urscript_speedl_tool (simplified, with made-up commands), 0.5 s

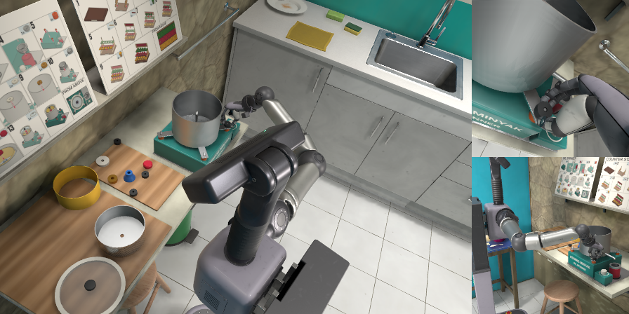R 112 900 985, -13 98 -15, -76 0 65, 17, tips 7 25 103, 20 53 105, 6 54 105, -8 35 48. Base. Camera 1020, 12 74 67, 99 -16 0

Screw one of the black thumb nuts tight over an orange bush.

speedl(in_tool([-0.001, 0.001, 0.001, -0.06, 0.00, 0.28]), a=5)
rq_move(251)
set_thumb([0.002, 0.000, -0.001])
set_index([0.001, -0.002, 0.000])
set_middle([0.000, 0.000, 0.000])
set_ring([0.000, 0.002, -0.002])
set_base([0.000, 0.000, 0.000])
